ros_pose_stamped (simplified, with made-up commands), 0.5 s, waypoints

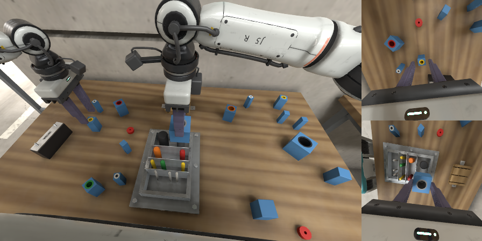R 402 33 152, 1 0 -100, 100 1 1, 59. L 455 373 89, 0 0 -100, -100 -6 0, 46. Base. Head 5 52. Camera 145 7 486, 62 6 -78, 10 -100 0
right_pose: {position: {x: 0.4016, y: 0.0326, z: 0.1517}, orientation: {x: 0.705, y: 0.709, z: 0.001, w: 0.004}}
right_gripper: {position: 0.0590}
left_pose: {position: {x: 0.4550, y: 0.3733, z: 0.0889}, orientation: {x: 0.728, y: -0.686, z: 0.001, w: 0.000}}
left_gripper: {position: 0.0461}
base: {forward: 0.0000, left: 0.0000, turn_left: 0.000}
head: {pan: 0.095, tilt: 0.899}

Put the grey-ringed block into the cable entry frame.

right_pose: {position: {x: 0.4018, y: 0.0321, z: 0.1279}, orientation: {x: 0.705, y: 0.710, z: -0.001, w: 0.000}}
right_gripper: {position: 0.0491}
left_pose: {position: {x: 0.4546, y: 0.3755, z: 0.0651}, orientation: {x: 0.725, y: -0.689, z: 0.001, w: 0.000}}
base: {forward: -0.0001, left: 0.0000, turn_left: 0.000}
